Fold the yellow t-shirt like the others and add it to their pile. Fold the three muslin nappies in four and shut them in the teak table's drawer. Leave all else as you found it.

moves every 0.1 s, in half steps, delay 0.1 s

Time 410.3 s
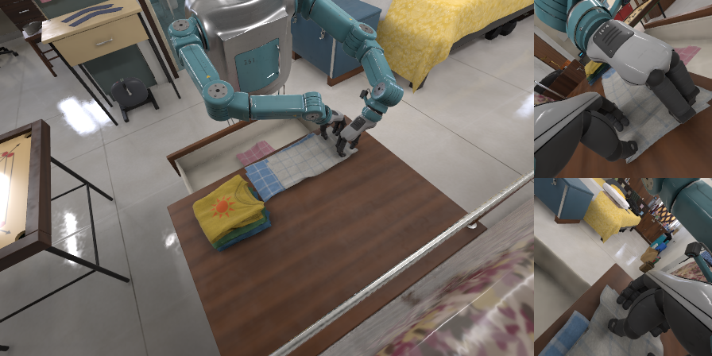C554 R540676419501600501585499552026t515527624i521568625m504569625e450616403 L552676398499600499585501552027t515474624i521432625m504431625e569621478

Rt501514496i500491497m500495499 Lt501484495i500510497m500506498
Rt501508498 L498500499t501491498i500506499m500505499
R500500500t500502500i500498500m500498500 Lt500497500i500502500
R498500499m500498500 Lt500498500i500502500m500503500
L498500499t500500501
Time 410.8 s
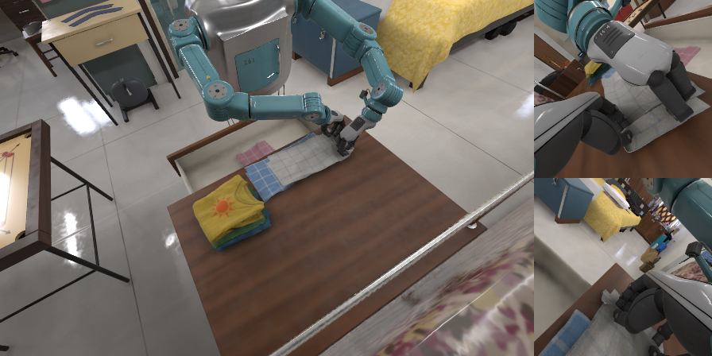C554 R540676419501600501585499552004t516541621i521558623m504563624e450616403 L552676398499600499585501552002t517457620i521442623m504438623e568621478

R498500499t500502500i500497500m500497500 Li500501501
Rt500500501i500499500m500498500 Lt499503502i500499501m500501501
Rt500503500i500497500m500498500 Lt499501501i500500501
R498502499i500497499m500498500 L498502499t499502501m500501501
Rt501506498i500494499m500497500 Lt500498500i500502500m500502500
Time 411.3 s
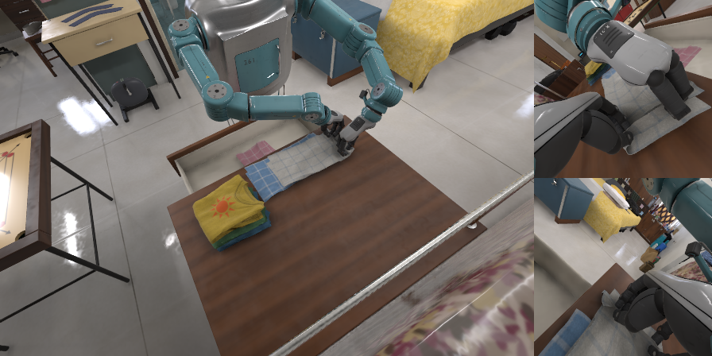C554 R539676418501600501585499552001t516542622i521557624m504560624e450616403 L551676398499600499585501552003t516459622i521442624m504440624e568621478

R498502499t500505498i500495499 L498500499
R498502499 L498500499m500502500
Rt501509497i500492498m500497499 Lt500493498i499505498m500504499
R497502498t501510497 L499500497t501489496i499508497m500505498
Rt501511496i499492497m500497499 L499500497i499509497
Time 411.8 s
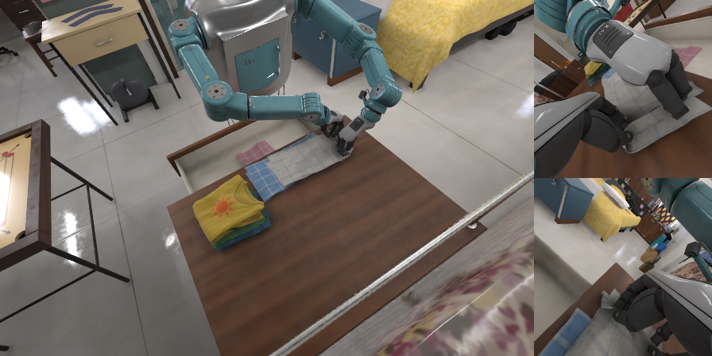C554 R539676418501600501585499552000t516541622i521556624m504557624e449616403 L551676398499600499585501552000t516457622i521443624m504443624e568621478

R497504498i499491497m500496499 L498500499t501489496
Rt501512496 Lm500504499
hold
R499504502500500500500i499490496
Rt501513495m501496498 Lt501488495i500510496m501504498
hold
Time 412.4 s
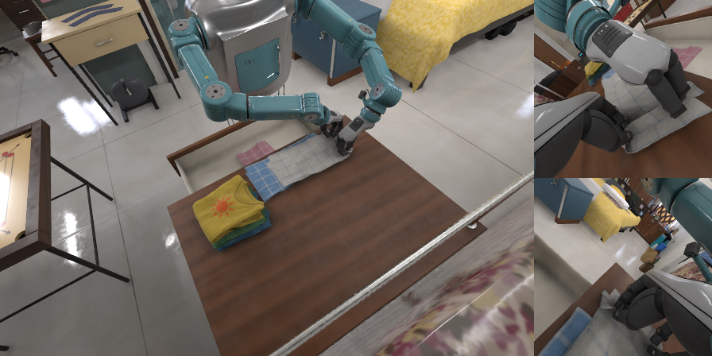C554 R539676418501600501585498552000t516542623i521556625m504557624e449616403 L550676398499600499585501552000t516457622i520443624m504444624e568621478

Rm500495498
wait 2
R498498499i500489496 L498494499
R497490498 L497486498
R495482497 L495478497
R494474498 L495474497
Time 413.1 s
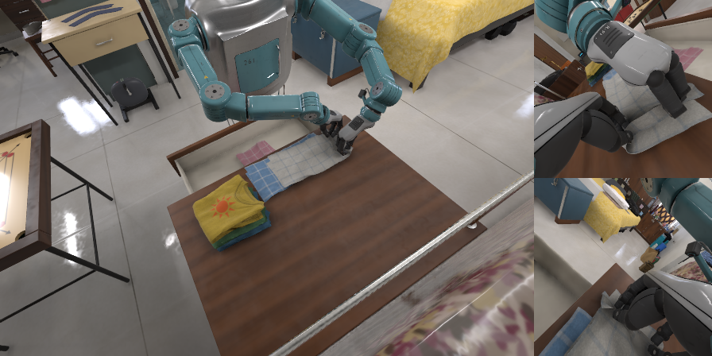C554 R538674418501600501585499552000t516542623i521556625m504556624e448616402 L550674397499600499586501552000t516457622i521443624m505445624e568621478

R494470498499500502500 L493472495
R495470497e496476492 L492472497501500498500
R494472498e496476492 L492472497
R494474498 L494472498
R494476498 L494476498
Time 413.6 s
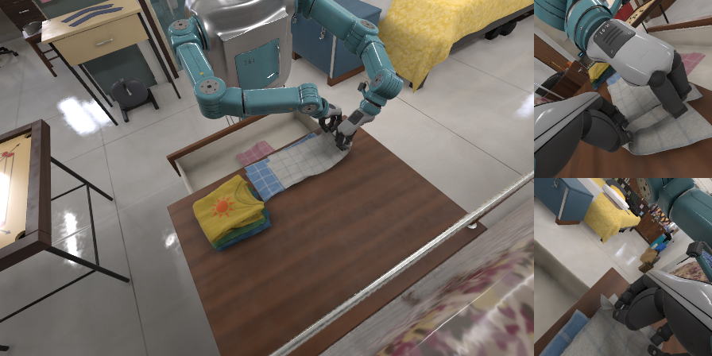C554 R536667417501600500585499552000t516542623i521556625m504556624e446611400 L548667397500600500585500552000t516457622i521443624m505445624e569618477

R497480498 L497482498
R498490499 L498490499
L498496499
hold
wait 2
R503518502 L502508501
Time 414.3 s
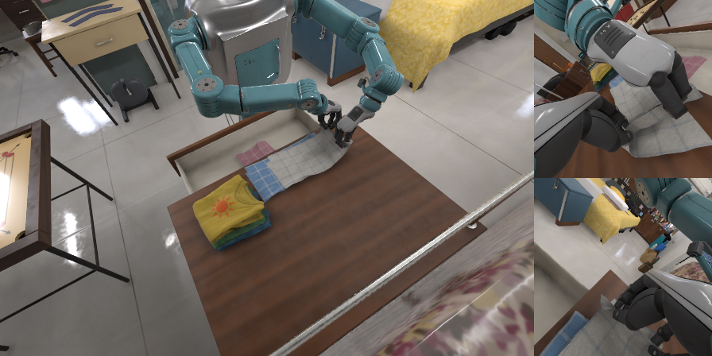C554 R536664417501600500586499552000t516542623i521556625m504556624e445609399 L548664396500600500585500552000t516457622i521443624m505445624e569616477

R509534504 L505514503
R511544505 L507522505
R511540505 L507524505
R508532506505500493500 L507526505
R504522501509500487500 L508526503
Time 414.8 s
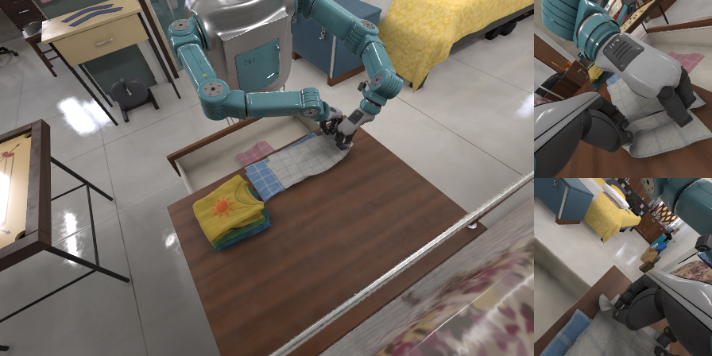C554 R538672418501600501585499552000t516542623i521556625m504555624e448613402 L549668397500600500586500552000t516457622i521443625m505445624e569618477

R501516498510500482500 L506528502
R500512500510500482500 L503526502
R500506500510500485500 L503524502
R498504499508500488500 L503518499
hold
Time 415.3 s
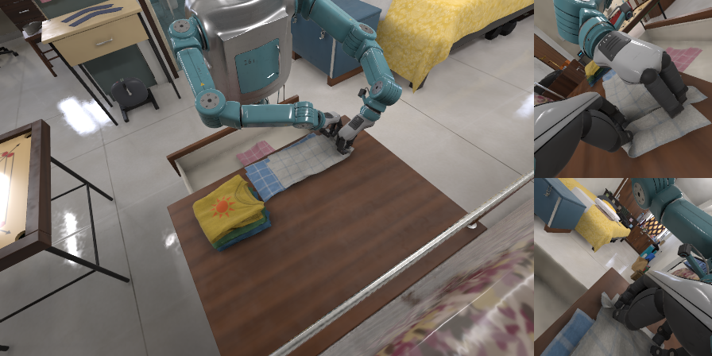C554 R539675418515598509584482551000t516542623i521556625m504555624e443622402 L550675398500600500586500552000t516457622i521443624m505445624e568621478

L502504501
R500500500500500500500
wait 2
Rt501511496i500490497m501497499
Rt500503499i500496499m501500500
Rt499495501i500502500m500504501
Rt499492501i500505500m500505501
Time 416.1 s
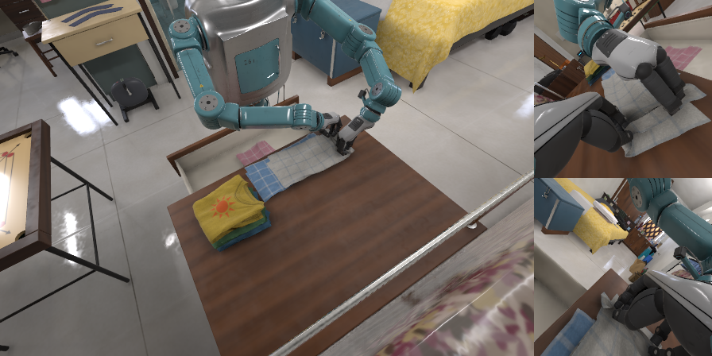C554 R539676418517598510584480551000t516541623i521556625m505556625e442623402 L550676398500600500585500552000t516457622i521443624m505445624e568622478

Rt499491502i500506501
Ri500503500m500502500
R502500501t499493501i500503500m500503500
R504502501t500493500
R506502502t500491500i500504500m500504500
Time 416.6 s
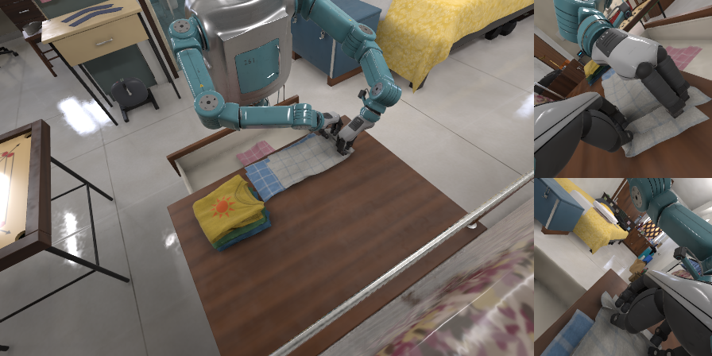C554 R539675418517598510584480551014t515533624i521562625m504562625e442623402 L550676398500600500585500552000t516457622i521443624m505445624e568622478

R505500503t500491500i500504500m500504500
R505500503t499490500i500505500m500505500
R505500503t499490500i500504500m500504500
R505500503t500490500i500505500m500505500
R505500503t500491501i500504500
